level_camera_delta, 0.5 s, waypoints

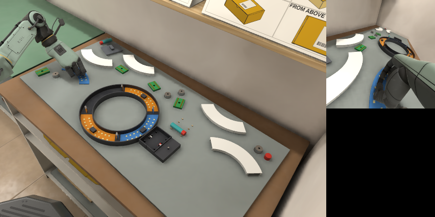R -339 736 914, 16 97 18, 74 0 -68, 7, tips 23 36 129, 24 72 130, 8 52 84, -14 48 75. Base. Camera 1510, 4 72 69, 100 -5 0

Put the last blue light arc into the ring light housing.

R509448488500486501493t501509497i502490496m500500493r500501495 B500500500
